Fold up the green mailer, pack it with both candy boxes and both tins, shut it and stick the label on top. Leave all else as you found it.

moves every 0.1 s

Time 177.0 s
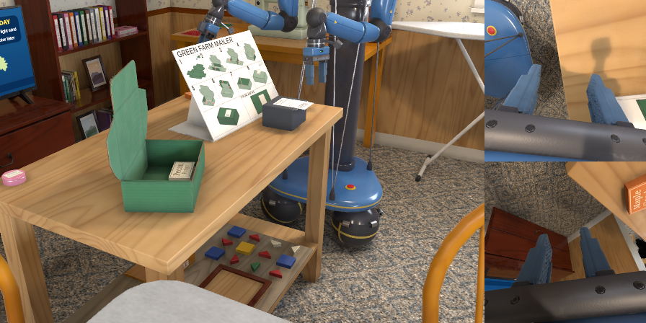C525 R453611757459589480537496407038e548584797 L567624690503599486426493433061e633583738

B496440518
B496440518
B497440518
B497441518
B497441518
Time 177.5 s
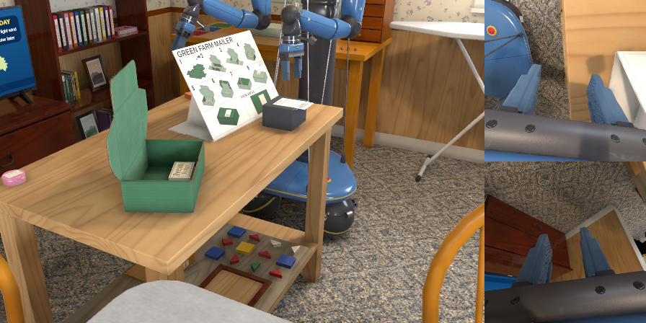C525 R427611765460589477544496410038e519584811 L546624706504599486431493428061e608583758

B497441518
B497441517
B496441517
B496441518
B497442518
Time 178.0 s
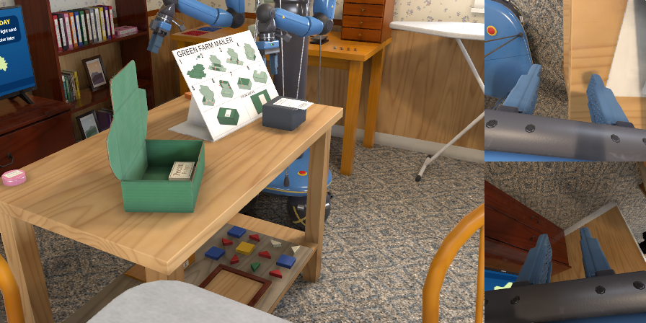C525 R402611770462589474550496413038e490584823 L524624720505599486436493423061e582583776

B497443517
B497444516
B497444517
B497445517
B497446516
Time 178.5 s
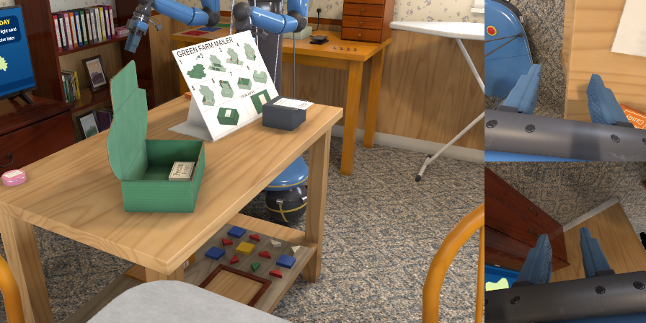C525 R377611774464589472555496417038e461584833 L503624732506599487441493419061e557583792

B497447515
B497448516
B497449516
B497450515
B497452514
